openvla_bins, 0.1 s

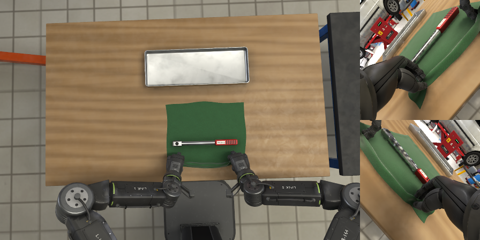R 208 162 1055, 0 7 100, -26 -96 7, 6, tips 12 29 105, 20 47 106, 5 48 106, -8 33 56, -18 32 50. L -3 168 1056, 1 8 100, -20 98 -8, 7, tips 12 -27 105, 20 -47 105, 6 -48 106, -9 -34 56, -18 -33 50. Base. Camera 1939, -1 -8 -100

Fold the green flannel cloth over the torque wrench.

128 124 124 125 128 128 0 129 135 125 127 124 127 128 125 126 128 128 127 128 128 127 127 124 124 125 128 127 0 129 123 126 128 131 127 128 131 126 128 128 127 128 128 128 128 128 128
